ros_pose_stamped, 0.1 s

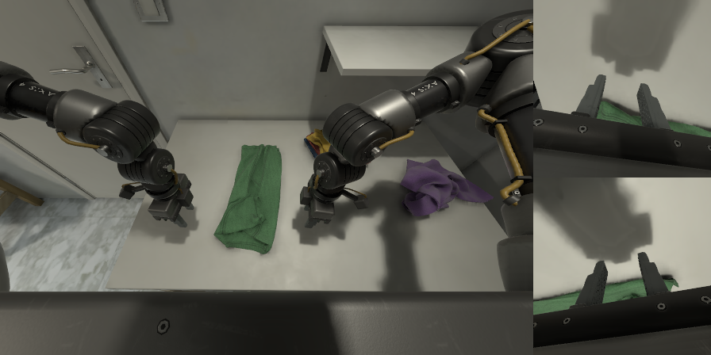R 348 -119 72, -4 10 -99, -99 11 5, 43. L 351 228 73, -5 -3 -100, 99 -11 -5, 44. Base. Head 0 54. Camera 123 0 573, 58 0 -81, 0 -100 0
right_pose: {position: {x: 0.3479, y: -0.1188, z: 0.0724}, orientation: {x: -0.666, y: 0.744, z: 0.053, w: 0.019}}
right_gripper: {position: 0.0425}
left_pose: {position: {x: 0.3507, y: 0.2276, z: 0.0729}, orientation: {x: -0.745, y: -0.666, z: 0.029, w: 0.008}}
left_gripper: {position: 0.0438}
base: {forward: 0.0000, left: 0.0000, turn_left: 0.000}
head: {pan: 0.000, tilt: 0.951}

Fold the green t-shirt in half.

right_pose: {position: {x: 0.3401, y: -0.1058, z: 0.0713}, orientation: {x: -0.663, y: 0.746, z: 0.057, w: 0.022}}
right_gripper: {position: 0.0455}
left_pose: {position: {x: 0.3458, y: 0.2176, z: 0.0708}, orientation: {x: -0.745, y: -0.666, z: 0.029, w: 0.008}}
head: {pan: -0.001, tilt: 0.949}
